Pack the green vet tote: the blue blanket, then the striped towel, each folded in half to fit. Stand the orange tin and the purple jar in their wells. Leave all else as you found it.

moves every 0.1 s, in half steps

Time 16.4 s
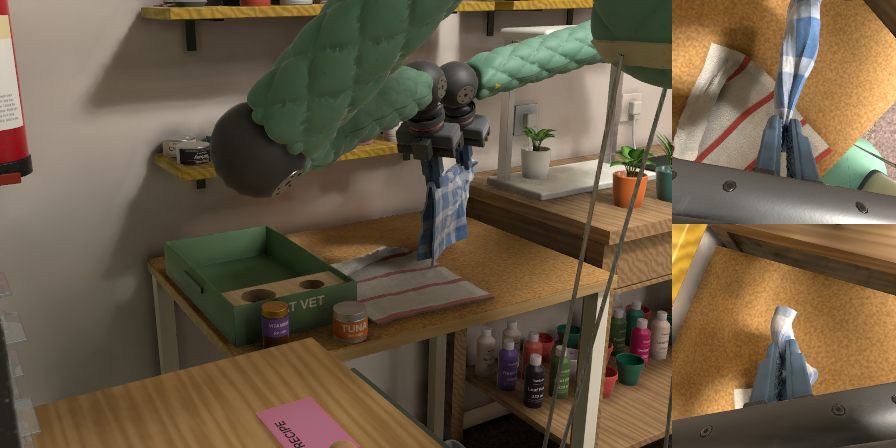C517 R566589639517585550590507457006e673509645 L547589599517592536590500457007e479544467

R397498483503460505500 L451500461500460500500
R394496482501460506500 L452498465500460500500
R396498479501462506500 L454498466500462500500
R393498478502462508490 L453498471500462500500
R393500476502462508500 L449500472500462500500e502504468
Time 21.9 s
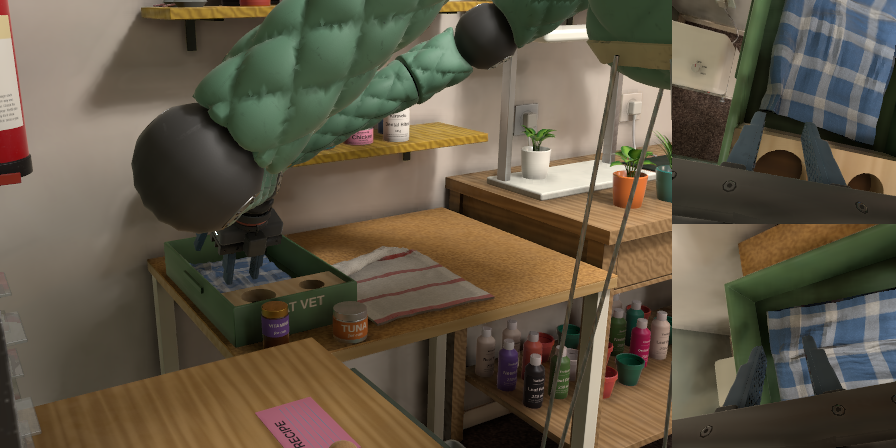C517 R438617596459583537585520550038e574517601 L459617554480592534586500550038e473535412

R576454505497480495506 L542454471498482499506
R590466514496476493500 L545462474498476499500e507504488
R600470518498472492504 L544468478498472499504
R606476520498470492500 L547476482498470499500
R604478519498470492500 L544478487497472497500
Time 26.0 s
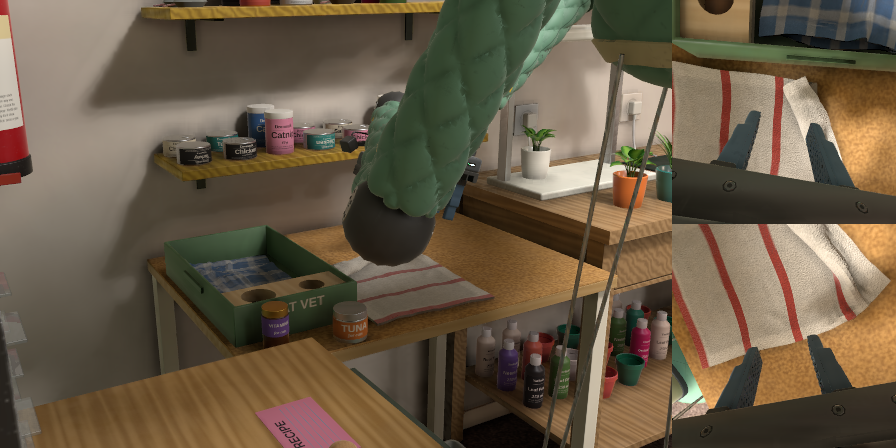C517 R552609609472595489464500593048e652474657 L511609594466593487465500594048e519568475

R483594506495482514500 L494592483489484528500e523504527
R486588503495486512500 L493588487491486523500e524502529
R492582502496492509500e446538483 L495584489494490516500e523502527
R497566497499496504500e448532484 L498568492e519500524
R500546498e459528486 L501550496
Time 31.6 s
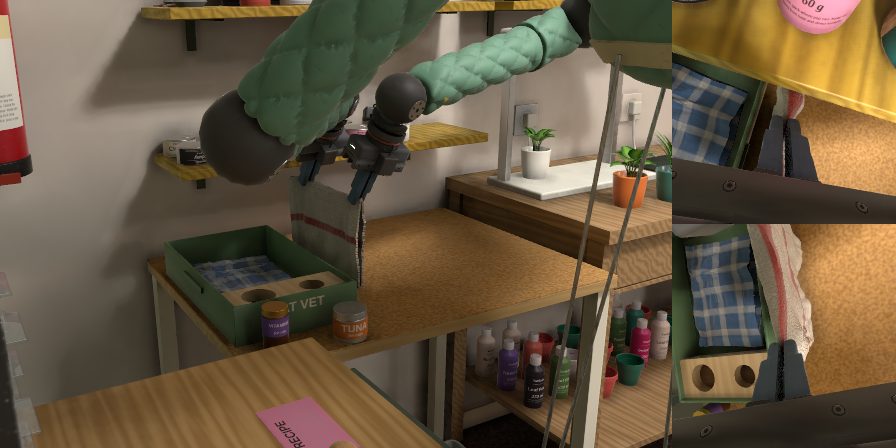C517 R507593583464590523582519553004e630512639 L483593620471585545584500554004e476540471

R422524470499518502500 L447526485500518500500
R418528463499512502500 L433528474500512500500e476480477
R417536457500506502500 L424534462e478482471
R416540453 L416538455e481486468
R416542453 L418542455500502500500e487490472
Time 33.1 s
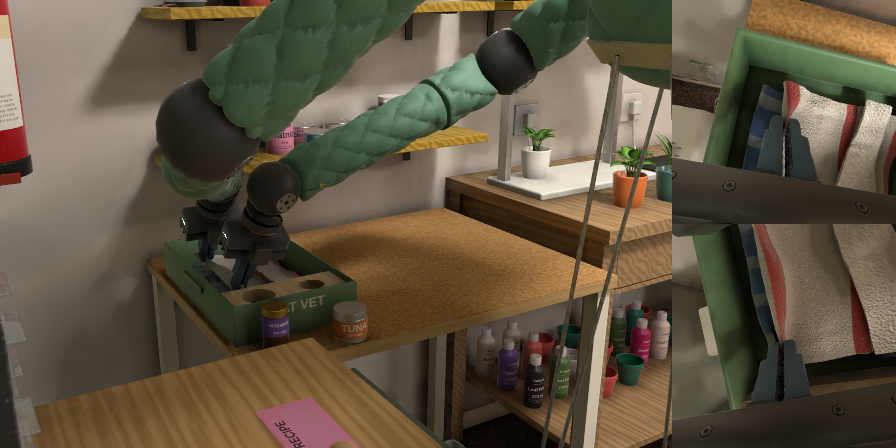C517 R455626561465590526586520547004e582530597 L434625600475585547588500547004e468534456

R491508496 L490508494
L497502497
R501498498
hold
hold
R502496500498502500500
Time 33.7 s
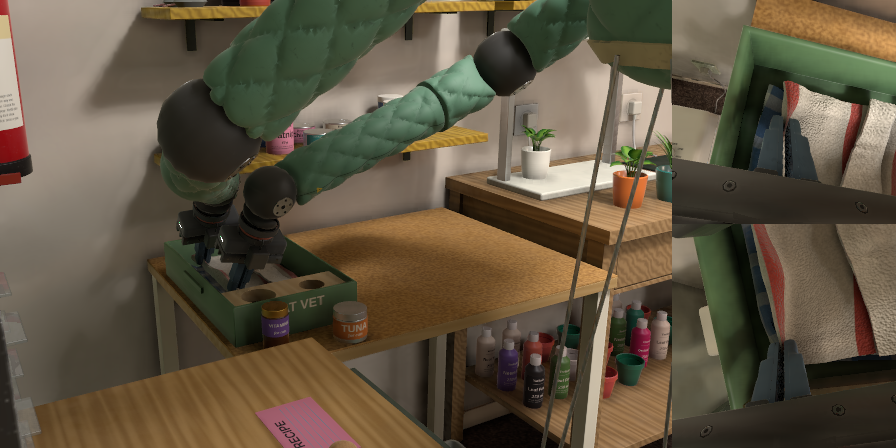C517 R454627561465590526586520547004e581530595 L433626599475585547588500547004e469535456

hold
L504496501
L505496503
hold
hold
hold
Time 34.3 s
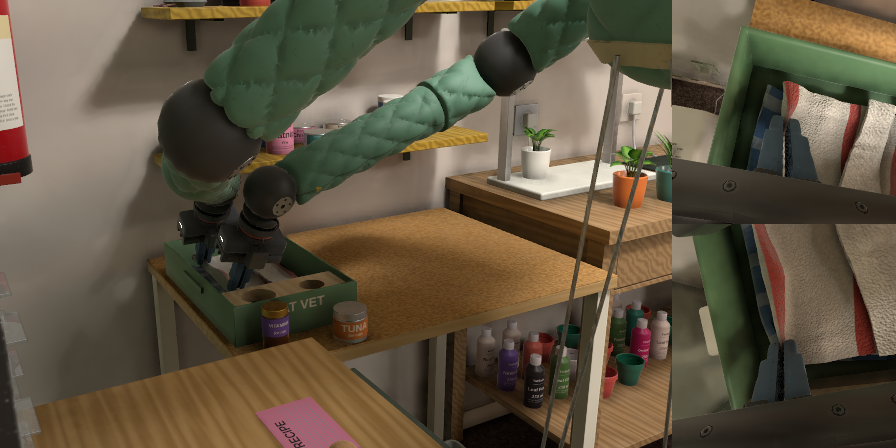C517 R454627561465590525586520547004e581530595 L433626599475585547588500547004e469535456

R509486502 L509486502
R517474504 L518474506
R532456510 L532456512
R544440518 L544440518
R555420523 L555422523e491488513
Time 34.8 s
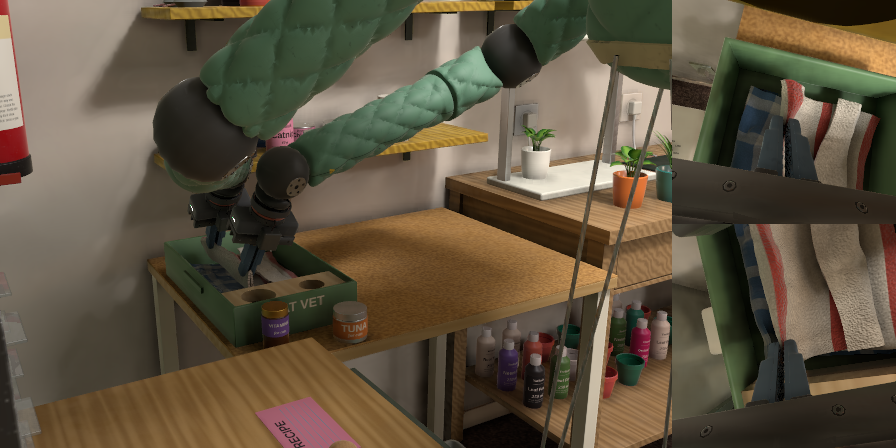C517 R460617563464590525586521547004e586527603 L440617602475585547588500547004e468534455

R564412525 L564412525e489486513
R566412524 L569410526e492488518
R568414524 L569410526
R561424521 L562420523
R555434521e540480541 L557434521
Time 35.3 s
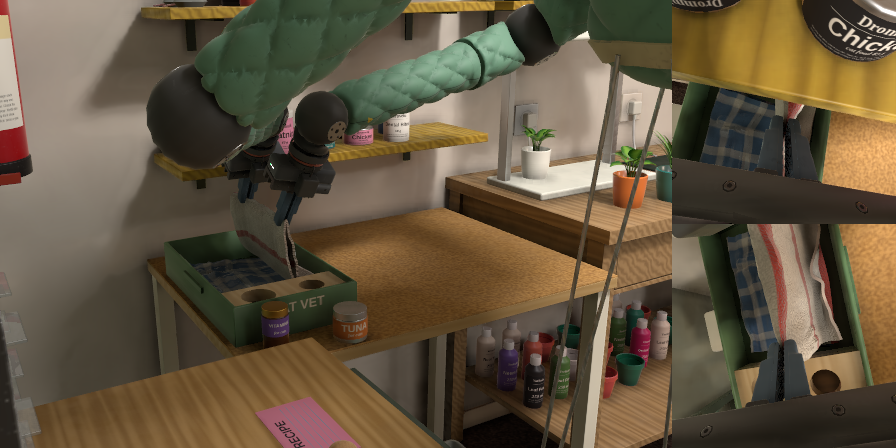C517 R476596569464590525586521547004e599519621 L456596608475585547588500547004e466531456

R541454514 L541454516
R528470511 L528468511
R514484505 L514484507
hold
hold
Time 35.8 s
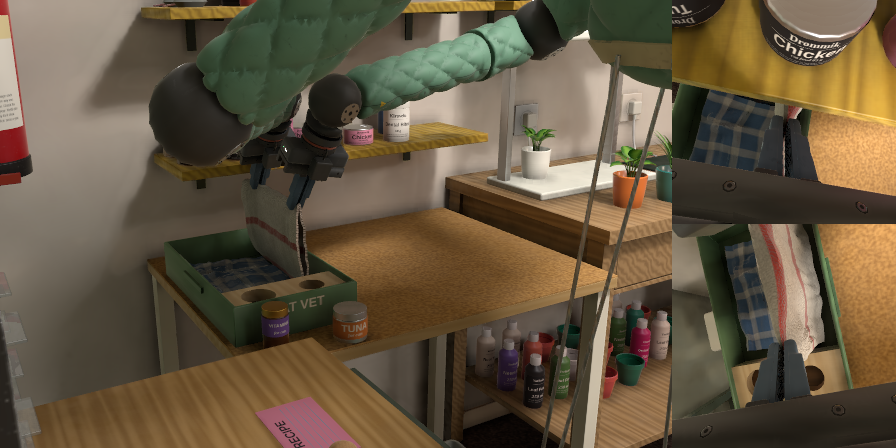C517 R481591571465590525586521547004e604517626 L461591610475585547588500547004e466531459

R504498499
hold
hold
R504498501
R506498500
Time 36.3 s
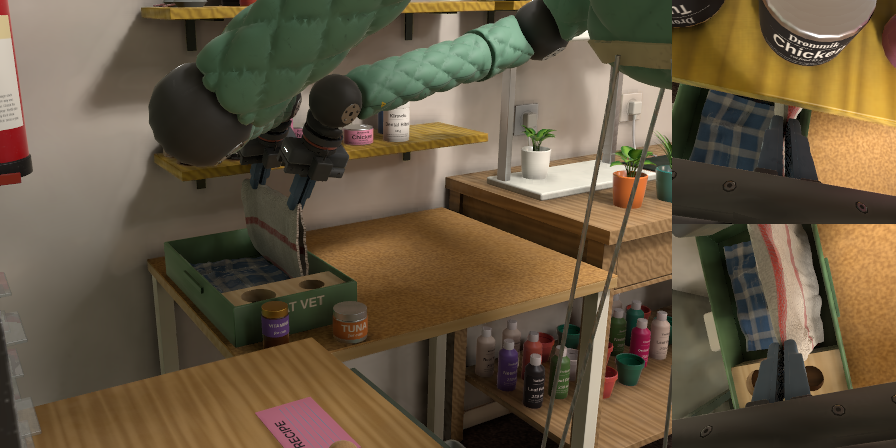C517 R481592572465590525586521547004e604517626 L461591610475585547588500547004e466531459

hold
hold
L504496499
hold
hold
hold
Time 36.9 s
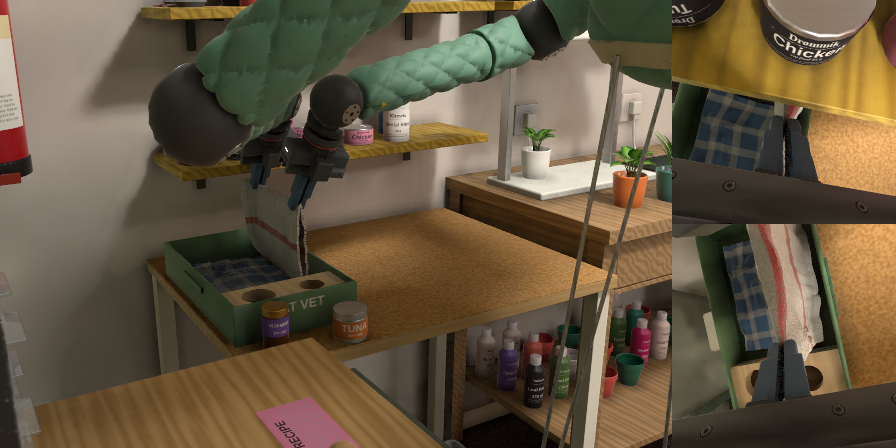C517 R482592572465590525586521547004e604517626 L461591610475585547588500547004e466531459

hold
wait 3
R502498500 L502498500
R497504497 L497504497
R490514494 L488514495
R479528489 L477528489
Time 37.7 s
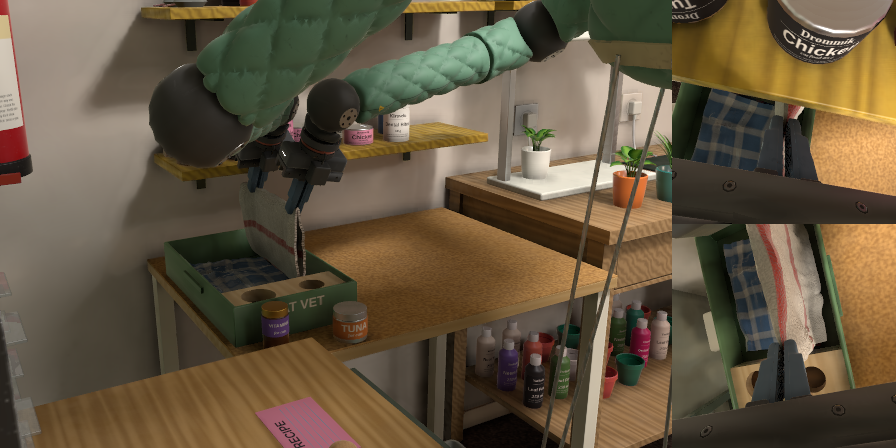C517 R480594571465590525586521547004e603517625 L459593609475585547588500547004e466531458

R467542484 L467542484
R460556479 L460556479e504506501
R455562478 L455562478e505506503
R453564479 L451564479e506508507
R456560482 L454560483e509510510
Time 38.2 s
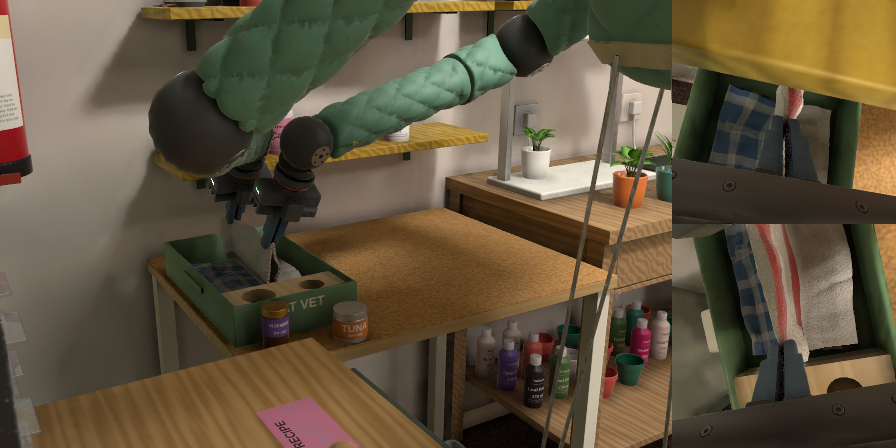C517 R468610566465590525586520547004e594524614 L447609605475585547588500547004e466532455

R461556483 L459556484e510510516
R461552483 L461552485e511508518
R463546485 L465546484e509508518
R467544486 L467542486e509508520
R472536487 L472536487e507506521
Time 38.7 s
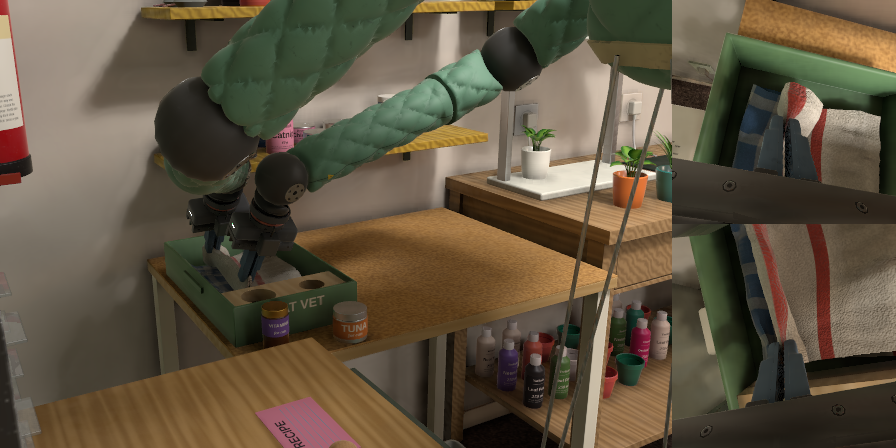C517 R458623562465590525586520547004e585529601 L437622601475585547588500547004e468534456

R477526489 L477528489
R484516494 L483518492
R493508496 L493508496
R500502498 L498502499
R502500500
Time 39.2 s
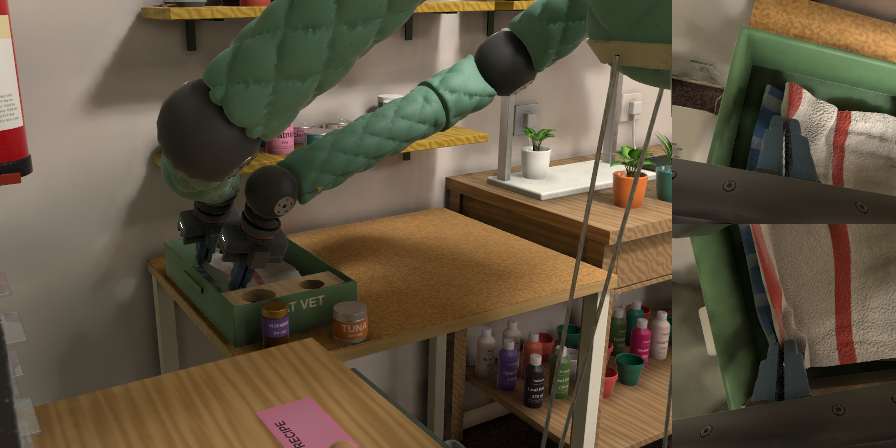C517 R454627561465590525586521547004e582530596 L433626599475585547588500547004e469535456

hold
hold
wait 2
R501496498
R501494498
hold
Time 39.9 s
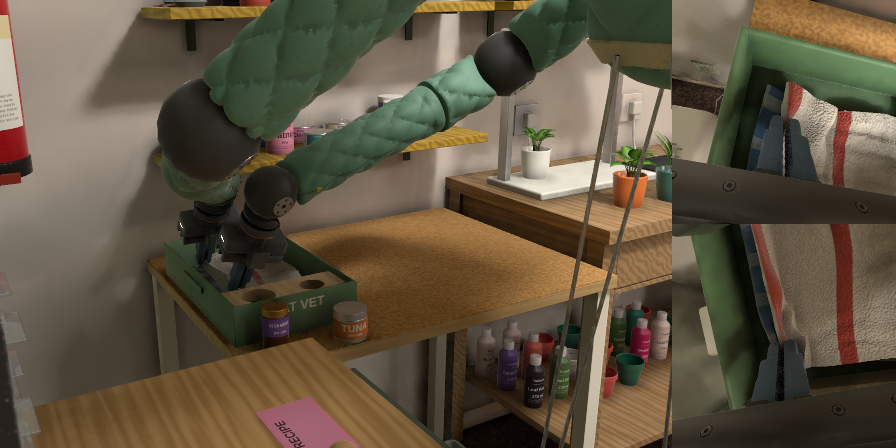C517 R454627561465590525586521547004e581530595 L433626599475585547588500547004e469535456

hold
hold
R497496497 L497496497
R492496494500500500528 L492496494500500500527
R492496494 L492496494
hold
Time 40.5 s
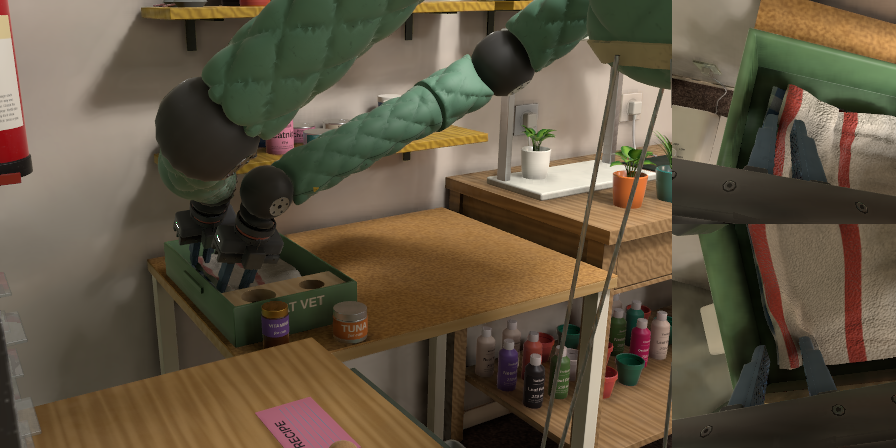C517 R452627560465590525586520547032e580530594 L431626599475585547588500547026e468534456

hold
hold
hold
hold
hold
R505490495 L505490497
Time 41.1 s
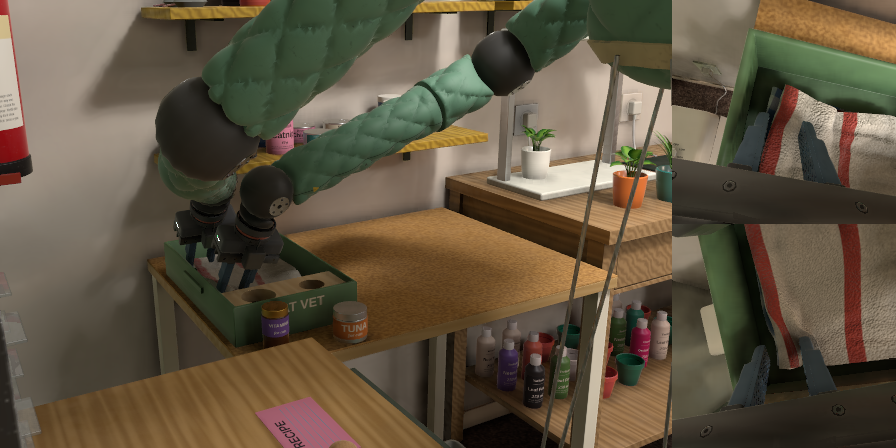C517 R452627560465590525586521547032e580530594 L432626599475585547588500547031e468534456

R510480489 L506480492
R514462482 L507464488
R520448472500500500513 L508450482
R526436464499500496500 L505440472498506500500
R537430458496498493536e502490516 L498434461498512499500
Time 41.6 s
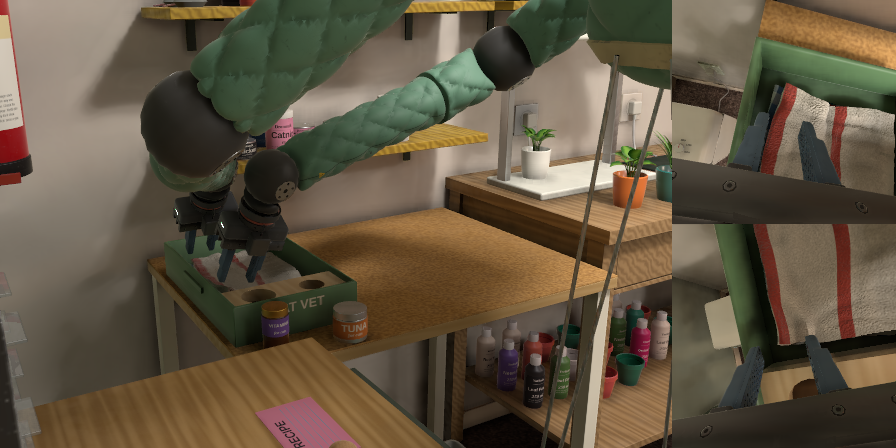C517 R456618555465590525586520547045e581527598 L433617595476585547589500546031e465531449

R548430453493498489500 L487438450498518499500
R555436451490498486529 L479446441495524497503e462446458
R556444455487498483500 L472458439493530498500e464442464
R557454458487498481517 L466464439493534498512e467444469
R556464461489498482500 L464474441493536498500
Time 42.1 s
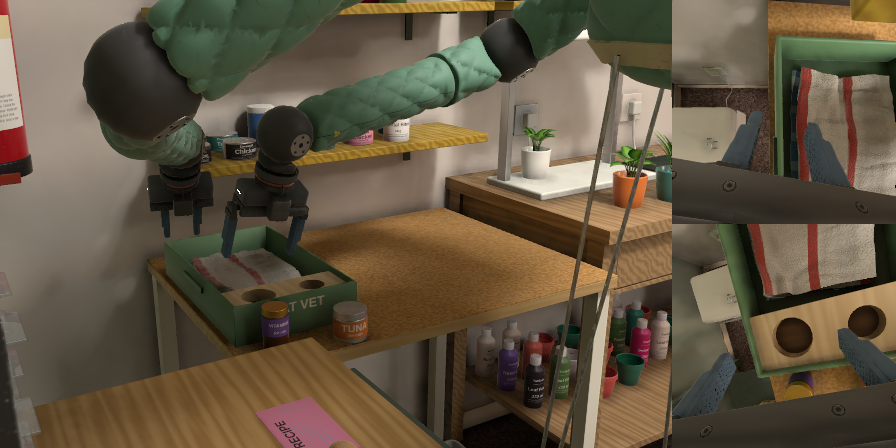C517 R469603543477596516587513547108e584525604 L427606580488587547597500525043e456517436

R553470464490498484500 L464472447493536498513
R548478469490498486500 L465478453492536500500
R541486473493498487500 L469480458492536500514
R539488474493498489500 L470482462492536500500
R537490474493500489500 L468480463492536500515
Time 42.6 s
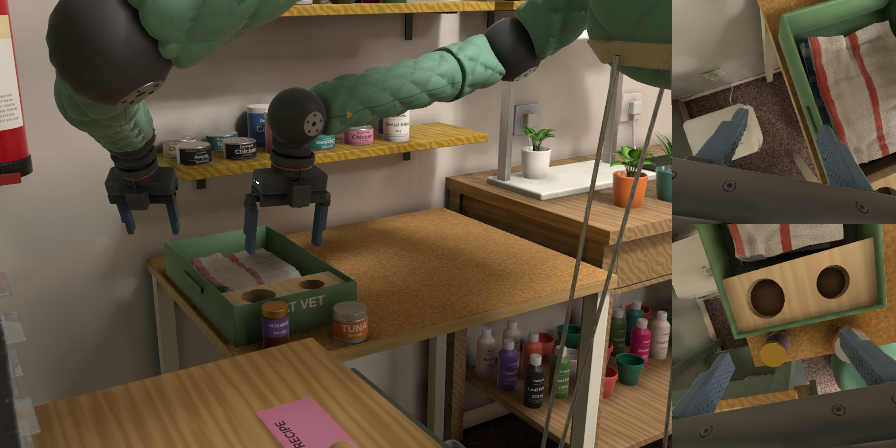C517 R480598535488599509588507548108e586525606 L417601569503590543600500494070e451508430

R537490476493500489500e504514491 L470484464492536502500
R537490474493500489500 L470484464492536502513
R537492474494500491500 L470482464492536502500
R533490475494500491500 L471482466494534501508
R530492480494500493500 L476486471495528503500
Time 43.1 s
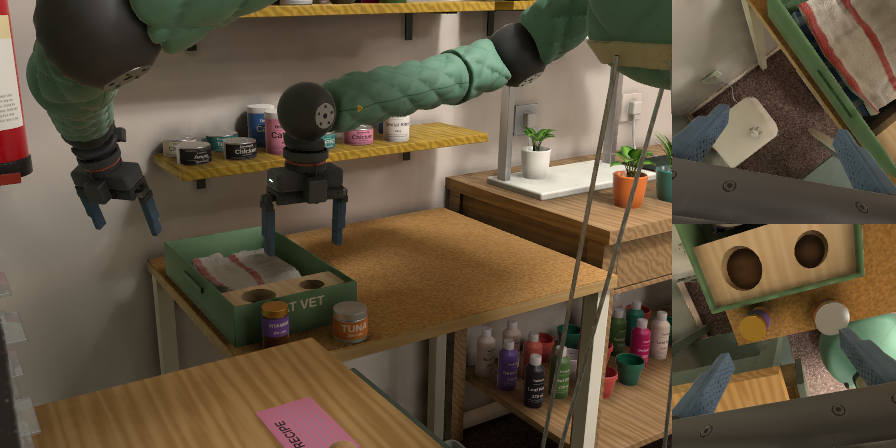C517 R488596528496600503588502547108e589527606 L408597560514593534593500463106e449504430

R525492485496500493500 L481488476495522503503
R520494489 L487490483497516503500
R513494493497500497500 L493492489498510500500
L499494494498506500500
R504498499
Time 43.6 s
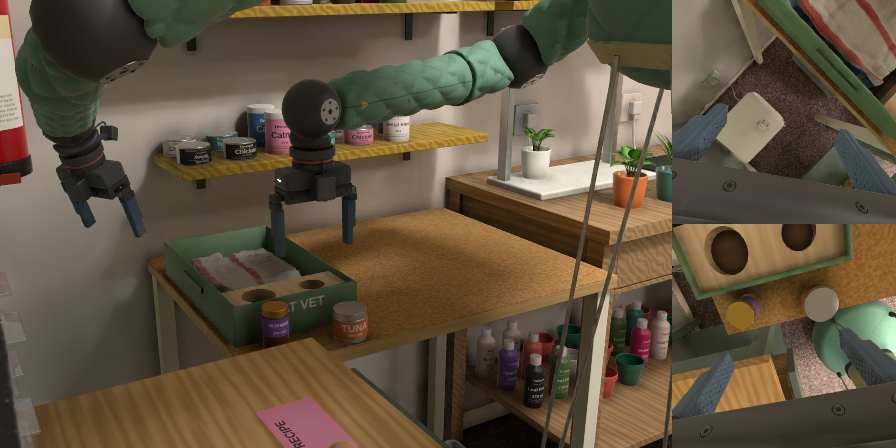C517 R492595526500600500588500547108e589528606 L405596556517594530587500451109e448503430

hold
hold
R491506498500500500460
R476518496500500500460
R454536491500500502460
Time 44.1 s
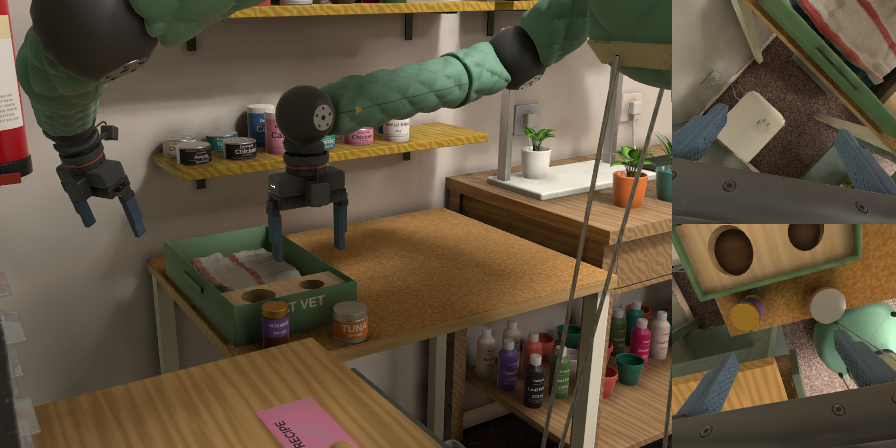C517 R489598525501600500588500547086e588528604 L405596556517594530587500450109e448503430

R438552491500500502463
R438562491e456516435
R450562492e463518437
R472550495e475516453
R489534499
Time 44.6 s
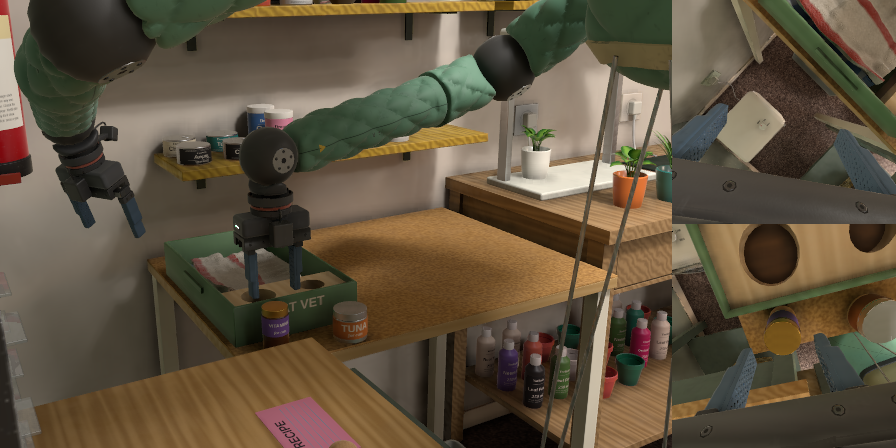C517 R476613523501600500588500547060e580532592 L405596556517594530587500450109e448503430

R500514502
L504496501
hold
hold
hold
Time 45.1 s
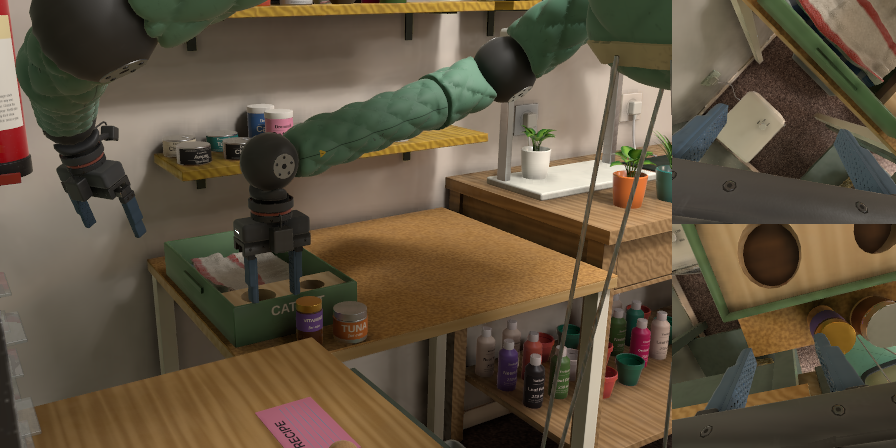C517 R476615524500600500588500547060e580532591 L405596556517594530587500450109e448503430

R513496503
R529496507
R550498516
R561498521
R554498519
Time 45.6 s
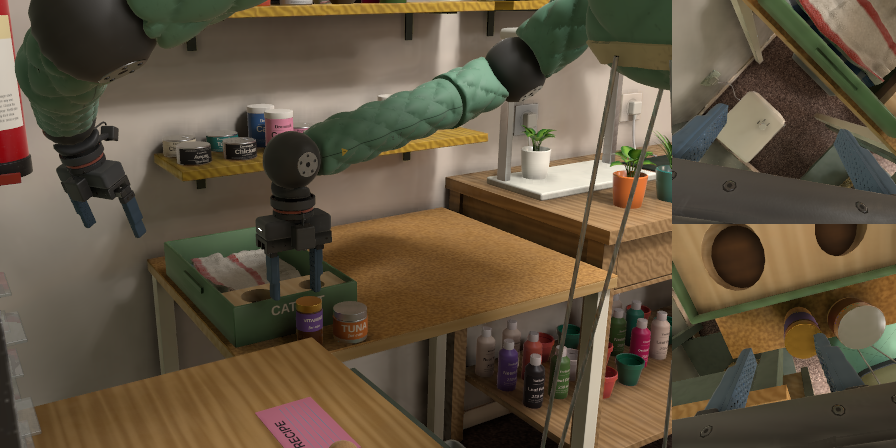C517 R485615527500600500588500547060e586533597 L405596556517594530587500450109e448503431

R538498511
R521498503
hold
hold
R502498501
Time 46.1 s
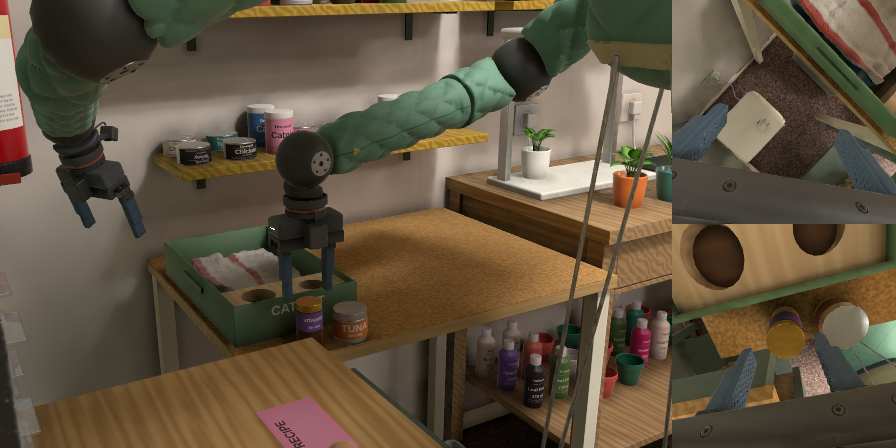C517 R489615527500600500588500547060e589534600 L405596556517594530587500450109e449503430

hold
hold
hold
R502496501
hold
R502498501
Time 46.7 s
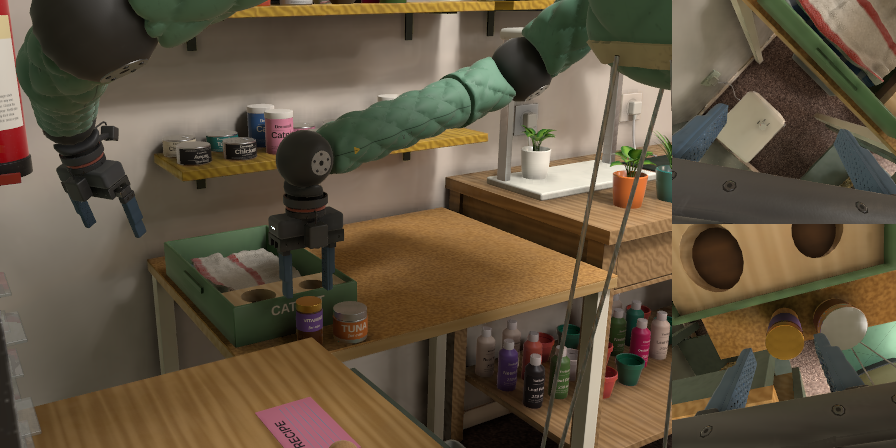C517 R489615528500600500588500547060e590533600 L405596556517594530587500450109e448503431

hold
hold
R504504499
R504512499
R504524499e497514480
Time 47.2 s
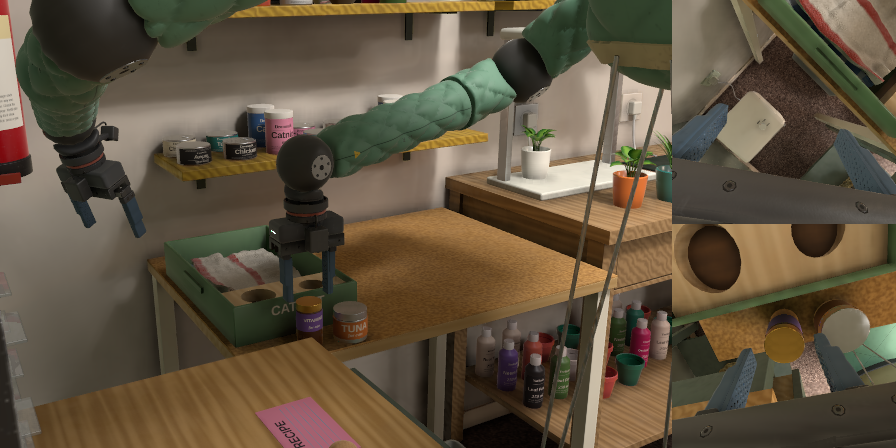C517 R489617528500600500588500547060e590534600 L405596556517594530587500450109e448503430

R504532499e496516476
R504528499e495514479
R502518501
R502508500
hold
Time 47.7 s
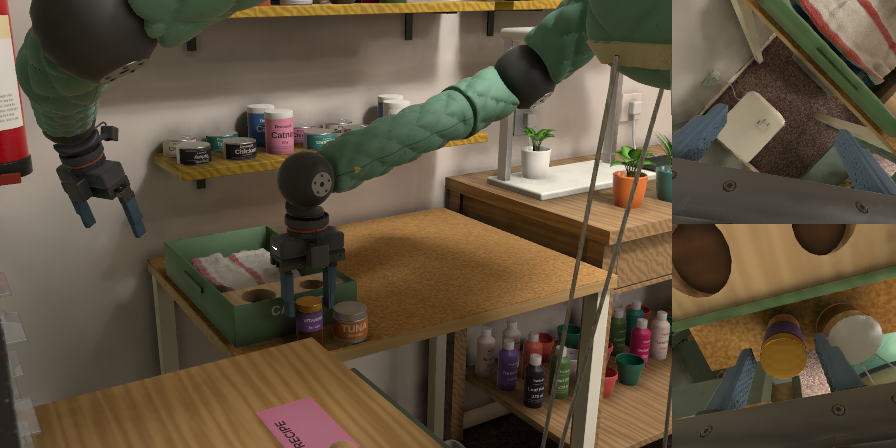C517 R489623528500600500588500547060e591537598 L405596556517594530587500450109e448503431

hold
R502496501500500500478
hold
hold
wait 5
R501496498
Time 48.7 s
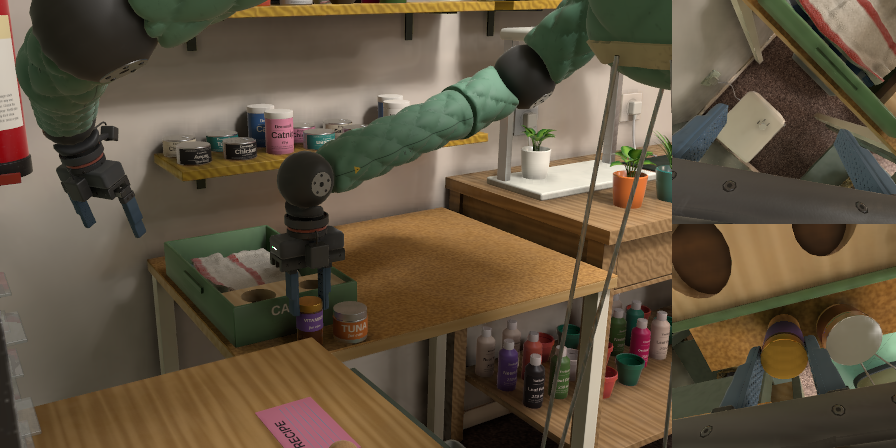C517 R489623528500600500588500547042e591537598 L405596556517594530587500450109e448503431

hold
R501496498
hold
hold
R502486500
R502470500
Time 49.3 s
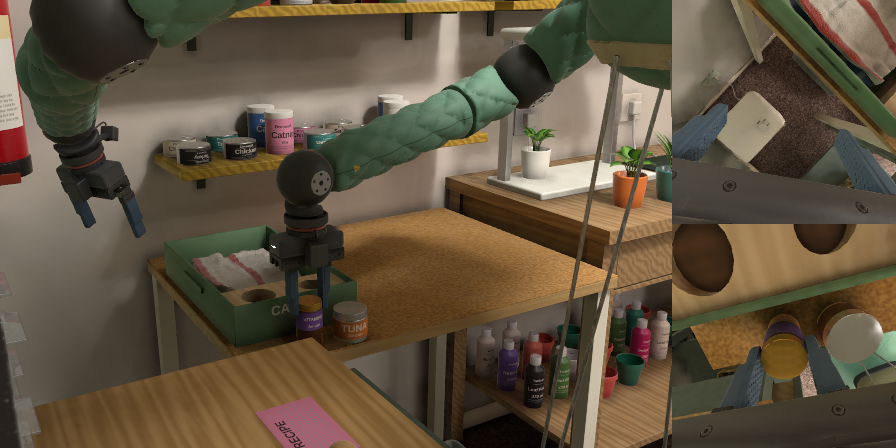C517 R489622528500600500588500547042e590536598 L405596556517594530587500450109e448503431

R502446501
R503426505
R503416518e492472525
R502416532e497470530 Le499502521
R502434557e505470536
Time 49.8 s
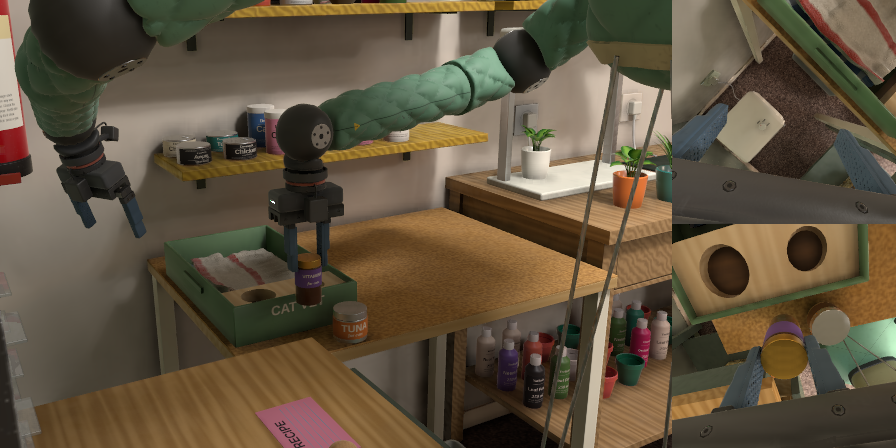C517 R489603533500600500588500547042e591530605 L405596556517594530587500450109e448502431

R503458576e512472538
R504486588e519480534
R503502586e520486528
R503518569
R503520551
